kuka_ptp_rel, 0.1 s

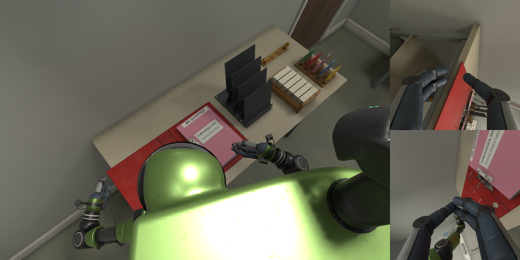R joints -3 -26 114 113 -68 79, 375 9 1009, 34 88 -34, -12 -32 -94, 0, tips 0 -6 145, 12 4 146, -12 3 147. L joints 94 10 46 94 -106 58, 281 559 793, 88 -10 -47, 47 -5 88, 29, tips 0 24 145, 12 -23 147, -12 -23 146. Torso joints 679. Base. Camera -35 224 1922, 47 -5 -88, -1 -100 5

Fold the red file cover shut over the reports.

R: PTP_REL {A1 -0.22, A2 -0.32, A3 0.20, A4 0.25, A5 0.77, A6 -0.52}
L: PTP_REL {A1 -1.28, A2 -1.81, A3 2.29, A4 0.77, A5 1.12, A6 0.38}
L: GRIP(29.7)
